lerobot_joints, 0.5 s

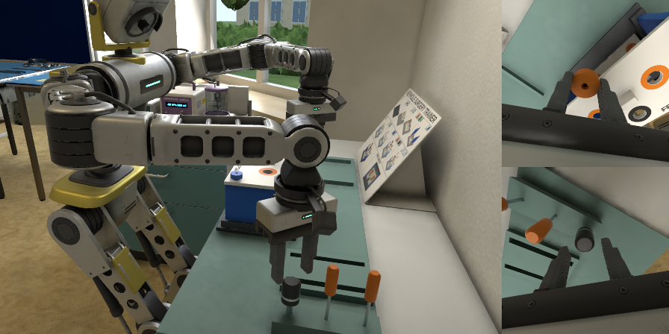R joints 95 52 -96 70 -86 89 -115, 528 -379 131, 0 0 -100, -74 -67 0, 44. L joints 102 11 -95 69 102 -91 1, 509 22 188, 1 0 -100, -84 -55 -1, 35. Torso joints 373. Base. Camera 567 -849 496, -21 90 -39, 97 24 2
{"right_j1.pos": 95.5, "right_j2.pos": 52.4, "right_j3.pos": -96.5, "right_j4.pos": 70.0, "right_j5.pos": -86.1, "right_j6.pos": 89.0, "right_j7.pos": -114.5, "right_grip.pos": 40, "left_j1.pos": 102.0, "left_j2.pos": 10.6, "left_j3.pos": -95.2, "left_j4.pos": 69.4, "left_j5.pos": 101.8, "left_j6.pos": -91.2, "left_j7.pos": 1.5, "left_grip.pos": 32, "t1.pos": 372.7, "forward.pos": 0.0, "left.pos": 0.0, "turn_left.pos": 0.0}

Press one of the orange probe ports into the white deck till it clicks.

{"right_j1.pos": 95.4, "right_j2.pos": 52.5, "right_j3.pos": -96.5, "right_j4.pos": 70.1, "right_j5.pos": -86.1, "right_j6.pos": 88.8, "right_j7.pos": -114.5, "right_grip.pos": 40, "left_j1.pos": 106.7, "left_j2.pos": 6.3, "left_j3.pos": -96.1, "left_j4.pos": 77.6, "left_j5.pos": 106.9, "left_j6.pos": -89.7, "left_j7.pos": 53.8, "left_grip.pos": 23, "t1.pos": 373.8, "forward.pos": 0.0, "left.pos": 0.0, "turn_left.pos": 0.0}
